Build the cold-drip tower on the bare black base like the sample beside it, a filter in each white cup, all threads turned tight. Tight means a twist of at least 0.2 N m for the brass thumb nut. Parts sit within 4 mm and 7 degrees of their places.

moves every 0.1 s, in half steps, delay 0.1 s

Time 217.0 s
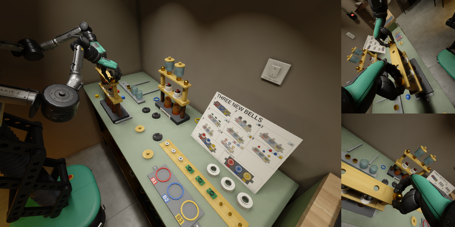C539 R427598444502600500583499556020t515528624i524562625m507565625r490540563l479539557e418572348 L391597488500600501429500570021t516471624i524434625m506436625r490460562l479460556e304574477

R499500497498390499500t499498500i500503500m500503500 L498498499500392500500t500502500i500497500m500497500
R499500497500384500500t499495500i500507500m500506500 L501498498501386498500t500504500i500496500m500496500e442522489
R500500500501384503500t499495500i500508500m500504500r500500502l500500501 L503498499501388498500
R502500501501386503500t500501500i500501500m499498500r500500503l500500503 L503498499501390498500t500499500i500502500m500500501r500500504l500501503
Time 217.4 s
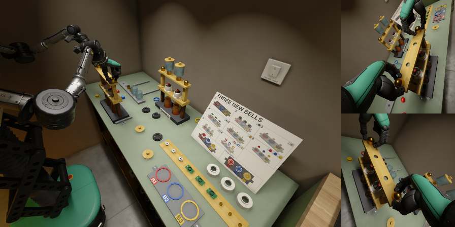C539 R426598443503600499521501598029t515525624i524567625m507570625r490540563l479539557e422570338 L390597488499600501400499500028t515474624i524430625m506432625r490460562l479460556e291579476

R499500502501386503500t500505500i500497500m499495500l500500502 L500500500501390498500t500495500i500505500m500504500
R497500501501388503500i500496500 L501500498501392498500t500496500
R497500501501422503500t500504500i500496500m500496500 L500498500501424498500t500502500i500505500m500505500
R499500502502468501500t500501500i500501500m500496500 L502498501502468501500i500505500m500504500
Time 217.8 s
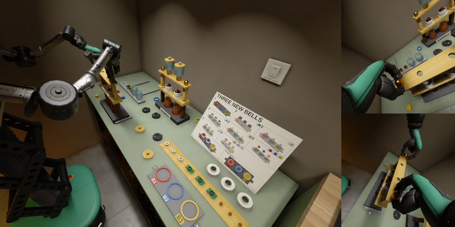C539 R427598444502600499445501583023t515528624i524566625m506565625r490540566l479539559e422566345 L390597488501600500429501430022t515472624i524434625m506435625r490460566l479461559e293583473

Rt500498500m500499500 Li500505500m500499500
Rt501503500i500499500r500500499 L499500497499500502500i500505500
Rt501509498i500496499m500498499r500500497l500500498 Lt500497500i499501500m500501500
R500500500500504500500t501511498i500495499l501500497 L500500500500504500500t500492499i499502499m500505499r500500498l500499498
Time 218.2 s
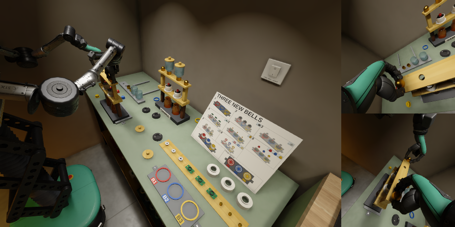C539 R427598444502600500440501580023t515527624i524566625m506564625r490540566l479539559e422566348 L390597488500600501434500425024t515476624i524439626m506435625r490460566l479461559e296584472

R502500501500538500500i499495499m500496498r500500497 L500500500500538500500t500494499i499501499m500504499r500500497l501500497
R503500499499582497500t500509498m500495498r500500497l501501497 L500500500499582502500t501494499i500504499m500504499
R501498498501606498500r500500497 L498500499499604502500t501494499i500505499r500500497l501500498
R498498499503610499500t502510497m500494498r500500497l500500498 L497500501500610500500t500493498i499506498m500504499r500500497l500500498
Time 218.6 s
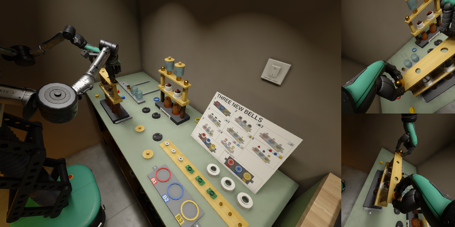C539 R427598444503600499474502597020t514529624i524564625m506564625r490540562l479540556e423567342 L391597488499600501410499456020t516473624i524438626m506438625r490460563l479461557e291582473

R500498500502612501500r500500497l500500498 L499500502500612500500t499491498m500504499l500500498
R503498503502614501500l500500498 L501500503498612499500t499490498i499506498r500500497l500499498
R503498503502616501500r500501497l500501498 L501500503498614499500t499489497m500505498l501499498
R502498501502616501500t502509498m500495498r500501498e480506565 L500500500498614499500t499491498m500504499l500500498
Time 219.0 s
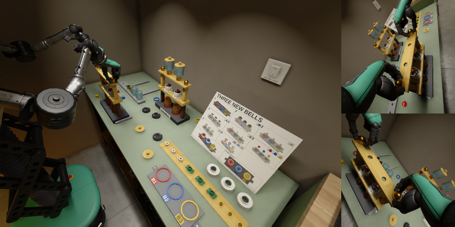C539 R427598444502600500552499585019t514530624i524564625m506564625r491540559l479540553e422570339 L390597488499600501406499534019t516473624i524439625m506439625r490460560l479460554e292577477

R500498500501584498500t501504499i500498499m500498499r499500500 L499500497498582499500t500496499i499502499m500502499l500501500
Rt500499500i500501500m500501500r500499501l500499501 Lt500501500i499500500m500499500r500500501l500501501
R500498500498474499500 L500500500500474500500t500501500i500499500
R500498500498422499500t501499500i500502500m500502500 L500500500502422501500t500502500i500498500m500498500e443526493
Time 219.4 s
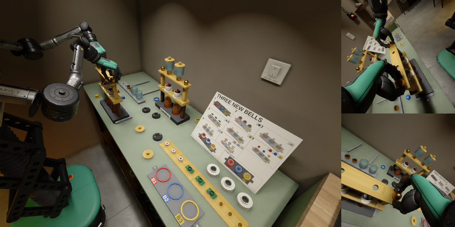C539 R427598444502600500584498554022t514528624i524565625m506565625r490540558l479540553e419571348 L391597488500600500430500572021t516474624i524438625m506438625r490460560l479461554e303573478

R499500497498392499500t500498500i500503500m500502500r500500501 L498498499502394501500t500502500i500497500m500498500
R499500497498384499500t500496500i500504500m500504500 L498496499501386498500t500504500i500496500m500496500
R501498498499386502500t500496500 L500498500499388497500t500504500i500493500m500492500r500500502l500500503
R500500500499388502500t500497500i500502500 L501500498499390497500t499501500r500499504
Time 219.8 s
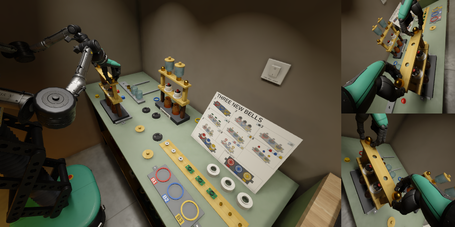C539 R426598443503600499524501597028t514525624i524568625m506568625r491540559l478539553e423569338 L390597488499600501400499504027t516477624i524434625m506434625r490460560l479461554e291578476

R499500502501386503500i500501500m500501500r500500502l500500502 L503500499501390498500m500496500l500500503
R499500502501386503500m500501500r500500503 L503500499501388498500r500499503l500500503
R500500500501414503500i500501500r500500502 L500498500501416498500r500500502
R500500500501458503500r500500502l501500502 L500498500500460500500
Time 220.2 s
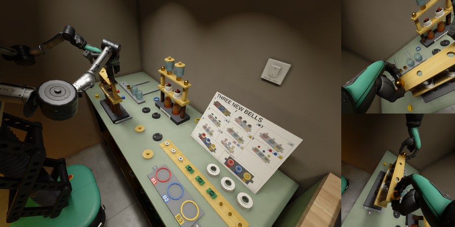C539 R427598444502600500448502585031t514523624i524570625m506569625r491539561l478539555e423566344 L390597488501600500427501431033t515477624i524429625m506429625r490459564l478461558e292582474

hold
R498498499 Lr500500501
Rr500500501l500500501
Rr500500502l500500502
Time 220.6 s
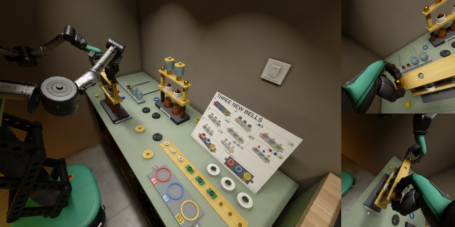C539 R427598444502600500439501579032t514523624i524570625m506570625r491539563l479539557e422565347 L390597488500600500434500425033t515477624i524429625m506429625r490460566l478461559e295583473

hold
Rm500501500l500500502
Rt501504500i500497500m500496500r499501502 Lt500496500i500504500m501504500
Li500505500m501505500
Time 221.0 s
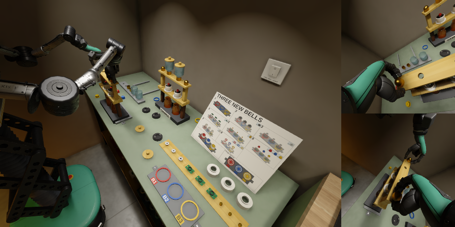C539 R427598444502600500439501579032t514523624i524570625m506570625r491539565l479539559e422565347 L390597488500600500434500425033t515477624i524429625m506429625r490460566l478461559e295583473

Ri500497500 Lt500496500i500505500m500505500
Rt500503500i500497500m500496500 Lt500496500i500505500m500505500
Rt500503500i500497500m500496500 Li500505500m500505500
Ri500497500m500496500 Lt500496500i500505500m500505500
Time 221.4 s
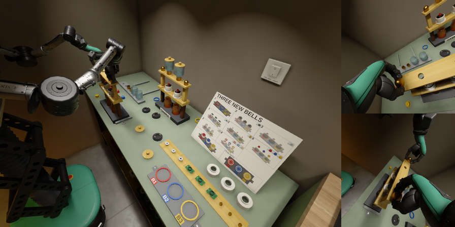C539 R427598444502600500439501580023t515527624i524566625m506565625r490540566l479539559e422565347 L390597488500600500434500425022t515472624i524435626m506435625r490460566l478461559e295583473

R500500500500518500500t500498500i500497500m500501500 L500500500500518500500t500498499i500501499m500501499
R501500498501562498500i500497500m500501500 L500500500500560500500t501493498i499502499m500502499r500500498l501500499
R503500499501598498500i500497501 L498500499499596502500t501489497i499504498m500503498r500500497l501500497
R501498498501610498500i500496500 L498498499500608500500t500489497m500504498
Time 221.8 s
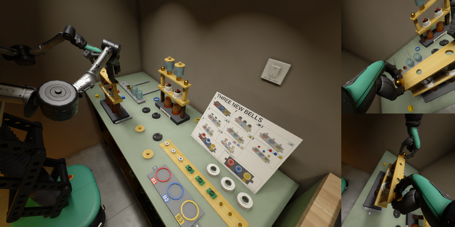C539 R427598444502600500465501594023t515526624i524562625m506566625r490540566l479539559e423566343 L390597488499600500415500447020t516471624i524436625m506436625r490460565l479461559e292582474

R500498500502612501500t500504500i500501500m500498499 L500498500500610500500i499506499m500505498r500500497
R502500501502614501500t501508499i499499499m500495498r500500498l500500499 L501500503500612500500t499491498r499500497l501499497
R504500501502614501500t501512497i499497498m500493497r500500497l501500497e491506531 L501500503498614499500t498491498
R504500501503616499500 L502500501498614499500i499506498r500500497
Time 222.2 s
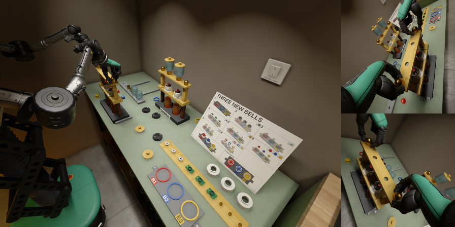C539 R426598443502600499544500590020t515529624i524562625m507566625r490540565l478539559e423568338 L390597488499600501403499525019t517470624i524436626m506436625r490460561l479461555e290577477

R502498501503602499500t500505499i500498499m500496499r500500499l501500499 L500500500498600499500t499494499i499504499m500504499r500500499l500500499
R500498500500560500500t500501500i500499500m500499500r500500501l500500501 L500498500498560499500t500499500i500501500m500501500r500500501l500500501
R500498500498506499500t500499500i500501500m500501500r500500502 L500498500500506500500t501501500i500499500m500499500
R501498498498446499500t500498500i500502500m500502500l500500502 L498500499502446501500t501501500i500498500m500498500
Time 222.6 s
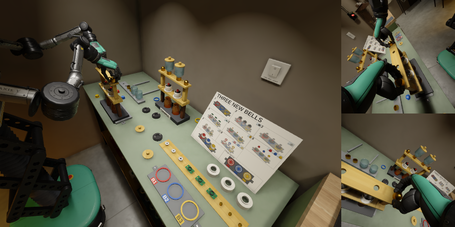C539 R427598444502600500585499553020t515529624i524562625m507566625r490540564l479539557e420570348 L391597488500600500432500573020t516471624i524436626m506436625r490460561l479460554e303573478

R501498498498404499500t500498500i500503500m500503500l500500501e525486439 L498498499502406501500t500502500i500498500m500498500e429526495
R499498497500386500500t500497500i500503500m500503500 L499498497501390498500t500502500i500497500m500498500
R498498499500384500500t500496500i500504500m500503500 L501498498501388498500t500505500i500494500m500496500r500500501l500501501
R500498500501386503500 L501498498499388497500t499503500i500495500r500500502l500500502
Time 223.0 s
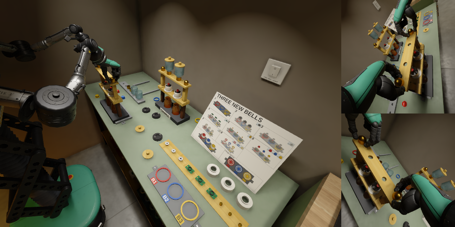C539 R427598443503600498534501594026t515526624i524566625m507569625r490540565l478539559e423568339 L390597488499600501401499515025t516474624i524433626m507433625r490460561l479460555e292576477

R501500503501388503500t500503500i500498500m500497500r500500501l500500501 L501498498499390497500t499496500i500506500m500504500r500500505l500501504
R501498503501386503500m500495500 L500500500501390498500i500506500m500505500r500500504
R497498501501394503500 L502500501500398500500i500507500m500505500
R497498501503436503500t499504500i500496500m500496500 L502498501500436500500i500507499m500505500
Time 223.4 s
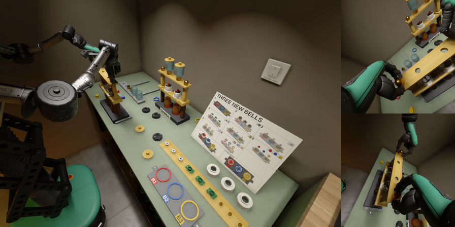C539 R427598443503600499455502589023t516527624i524565625m507566625r490540566l478539560e424565342 L390597488500600501421500439022t515472624i524435626m507435626r490460566l479461559e290580475

R500500500502478501500t499499500i500501500m500495500 L501500498t500501500m500501500
Rt499500500i500501500m500499500 Lt500499499i499502499m500502499
Rt500505499i499499500m499498499r500500499l501500499 Lt501492498i499501499m500502498r500500499
Rt501511497i499496499m499498498r500500497l501500497 Lt501487497i499503499m499505498r500500497l501499498
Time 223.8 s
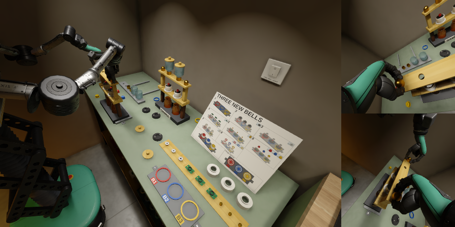C539 R427598444502600500439501580023t515526624i524565625m507564626r490540566l478539560e423564347 L390597488500600501434500425021t515474624i524439625m507436625r490460566l479461559e295582474

R502500501500510500500t501512497i499495499m499496498 L500500500500510500500
R502498501500550500500i500495499m500494498r500500497 L502500501500548500500t501490498i499505499r500500497l501499497
R500498500500588500500r500500497l501500498 L500500500499586502500r500500497
R498498499501606498500l501501498e504520450 L496498500499604502500t500490497i499506498m500506498r500500497l500500498
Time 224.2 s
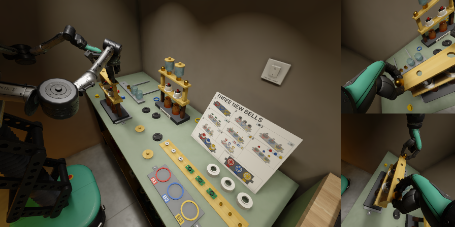C539 R427598444502600499460501592019t515530624i524563625m506565625r490540563l479539557e423565344 L391597488499600501418500442018t516471624i524438626m506436625r490460563l479460557e292581474

R500498500503610499500r500500497l501501498 L497500501500610500500r500500497l500500498
R502498501502614501500r500500497l500500498 L499500502498612499500r500500497l500500498
R504498501502616501500 L501500503498612499500t499489497l500499498
R502498501503616499500r500501497l500500498 L501500503498614499500r500499497l500499498
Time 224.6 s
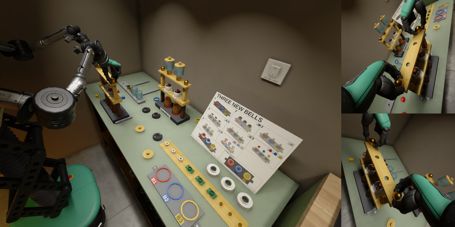C539 R427598443502600499538500593019t515529624i524563625m506564625r490540560l479540554e424568337 L390597488499600501402499518018t516471624i524438625m506437625r490460559l479460554e289576478

R500498500503610499500t501508498i499497499m500495498r500501498 L500500500498610499500t499492498i499505499m500504499
R500498500500572500500t500503499i500499499m500498499r500501500l500501500e485498552 L499500497498574499500t500497499i500502499m500502499r499500500l500501500
R500498500498524499500t500499500i500501500m500501500r500499502l500500501 L501498498500524500500t500501500i500499500m500499500r500501502l500501501
R500498500498464499500t500499500 L500498500502462501500t500501500
